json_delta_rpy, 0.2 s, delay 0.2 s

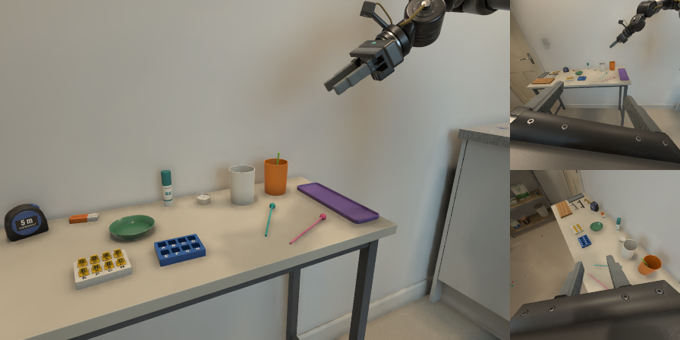R 375 -574 320, 75 -30 -60, -33 -94 6, 42. L 440 75 361, 13 -98 -18, -94 -6 -34, 110. Camera 838 -50 356, -45 -84 -31, -88 47 1

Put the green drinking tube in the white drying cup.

{"right": {"position": {"x": -6.2, "y": -24.2, "z": -23.7}, "rotation": {"roll": 1.3, "pitch": 0.4, "yaw": -8.3}}}
